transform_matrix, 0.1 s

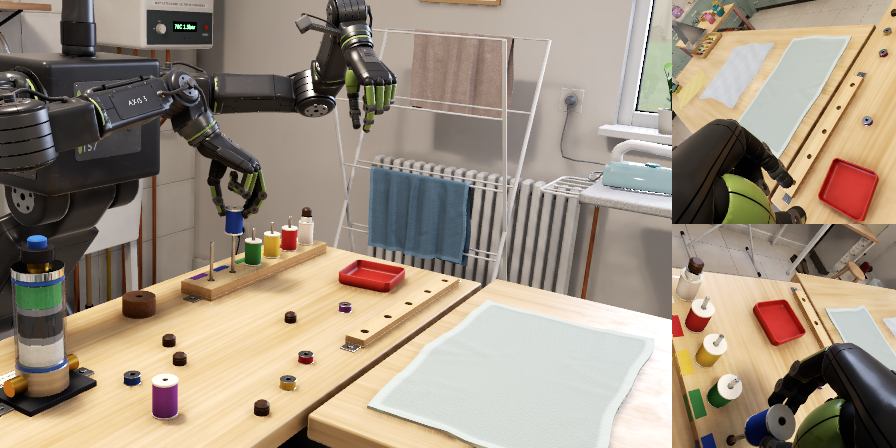R 403 7 137, 0 0 -100, 76 65 0, 23, tips 15 25 124, 24 63 125, 6 64 125, -10 42 56, -22 42 51. L 521 221 282, 0 0 -100, -88 47 0, 8, tips 15 -30 125, 16 -64 126, 6 -43 74, -10 -40 66, -21 -39 59. Base. Camera 1218 -1018 476, -49 83 -26, 85 53 6
right matrix: -0.649 0.761 0.004 0.403 0.761 0.649 -0.002 0.007 -0.004 0.002 -1.000 0.137; gripper: 0.023; thumb: 0.015 0.025 0.124; index: 0.024 0.063 0.125; middle: 0.006 0.064 0.125; ring: -0.010 0.042 0.056; little: -0.022 0.042 0.051
left matrix: -0.473 -0.881 0.000 0.521 -0.881 0.473 -0.001 0.221 0.001 0.000 -1.000 0.282; gripper: 0.008; thumb: 0.015 -0.030 0.125; index: 0.016 -0.064 0.126; middle: 0.006 -0.043 0.074; ring: -0.010 -0.040 0.066; little: -0.021 -0.039 0.059
base: 0.000 0.000 0.000

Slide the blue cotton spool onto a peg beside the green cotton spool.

right matrix: -0.649 0.761 0.004 0.403 0.761 0.649 -0.002 0.007 -0.004 0.002 -1.000 0.132; gripper: 0.008; thumb: 0.017 0.042 0.120; index: 0.023 0.055 0.122; middle: 0.006 0.055 0.122; ring: -0.011 0.042 0.057
left matrix: -0.473 -0.881 0.000 0.520 -0.881 0.473 0.000 0.221 0.000 0.000 -1.000 0.282; index: 0.015 -0.064 0.126
